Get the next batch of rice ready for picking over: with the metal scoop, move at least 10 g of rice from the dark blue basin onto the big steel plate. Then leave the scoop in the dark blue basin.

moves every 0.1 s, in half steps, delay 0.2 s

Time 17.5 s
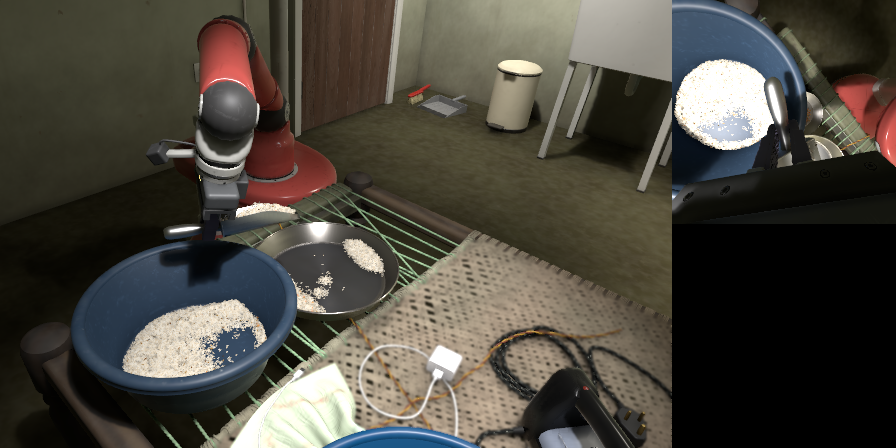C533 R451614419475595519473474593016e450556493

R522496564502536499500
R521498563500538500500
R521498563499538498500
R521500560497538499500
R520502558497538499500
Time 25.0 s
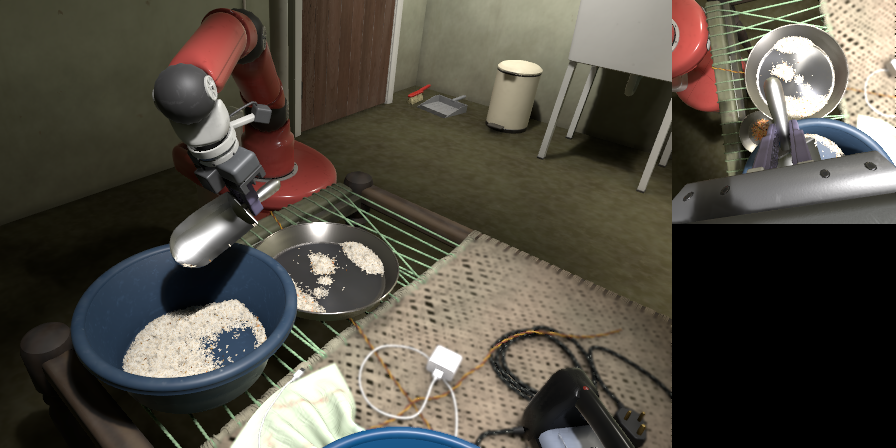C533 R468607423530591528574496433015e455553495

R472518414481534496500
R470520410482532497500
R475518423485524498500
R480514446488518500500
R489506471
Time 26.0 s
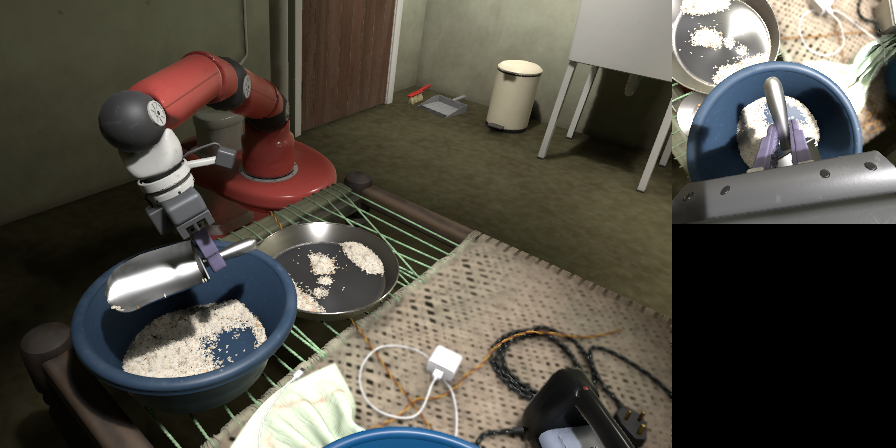C533 R459613395538593497547478414015e448572483

hold
R499498503
hold
hold
hold
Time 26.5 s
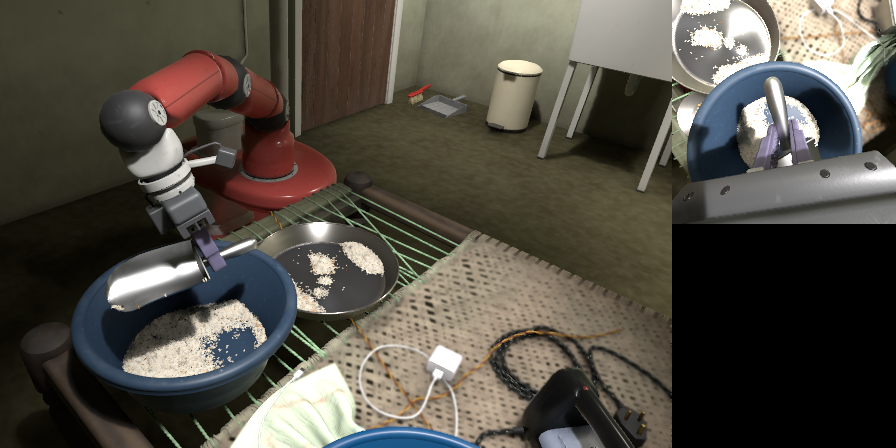C533 R459613395538593497547478414015e448571483

hold
R500496504
R499494517504492502500
R496492531509484506500
R492490543511476510500
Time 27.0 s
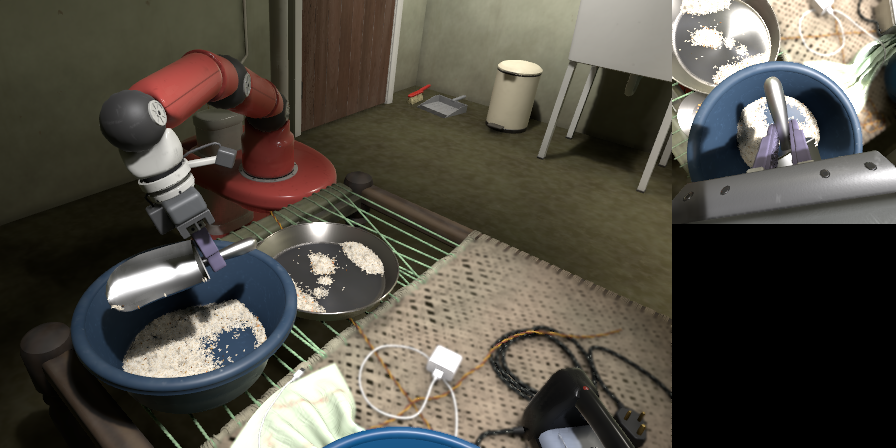C533 R459613396538593498547479414015e448571483

R489488550512470511500
R487488539507468515500
R486492523501468516500
R484494512496468517500
R482494509495468518500
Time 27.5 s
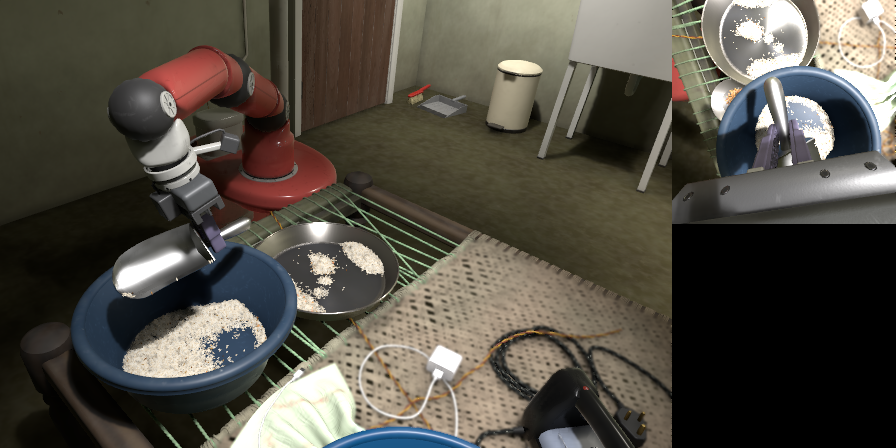C533 R456611405526596513568491427015e450571483

R479494508497470521500
R481494507498470523500
R480494506499470524500
R479494504499472524500
R479496504502472525500
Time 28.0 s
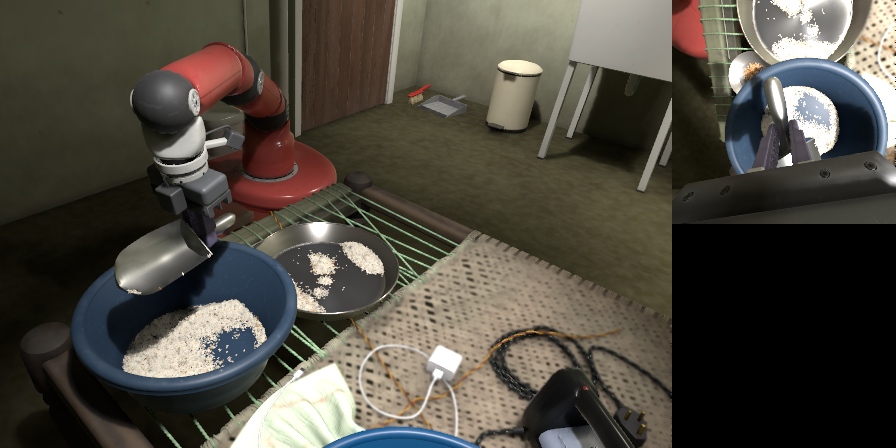C533 R452610407505599515586503450015e454570483

R479496504503472524500
R481496503506472525500
R478494502506472525500
R479496501509472525500
R478496499509472525500
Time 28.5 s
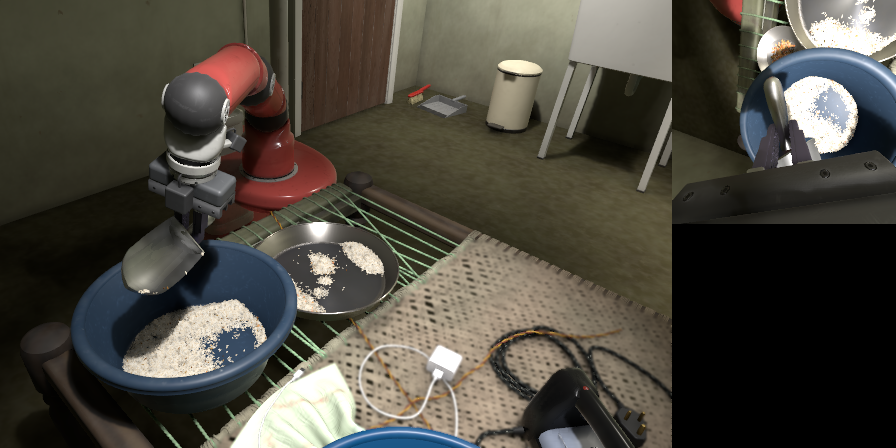C533 R446610407479596516593524474015e460569484

R482500497512470523500
R482504497514470522500
R485506498513476518500
R488504500510482512500
R490506499508484509500
